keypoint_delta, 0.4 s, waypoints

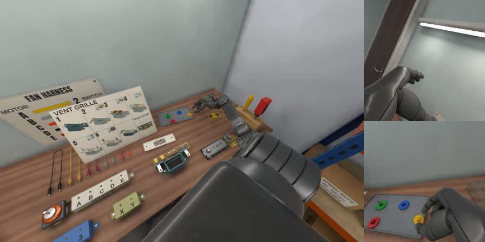R 92 584 641, -69 71 -16, -22 0 97, 12, tips 15 28 125, 15 66 125, 7 43 74, -10 40 66, -21 39 60. L -508 49 49, -33 28 90, 91 33 24, 96, tips 15 12 123, 21 -106 124, 4 -106 125, -13 -107 122, -28 -104 102. Base. Head -42 47. Camera 640, 0 74 68, 100 -1 0

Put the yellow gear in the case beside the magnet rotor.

R493512509497500510501500502t500500500i500500500m500500500r500500499l500500500 L500500500500500500500500499t500500500i500500500m500500500r500500500 B500500500 E500500
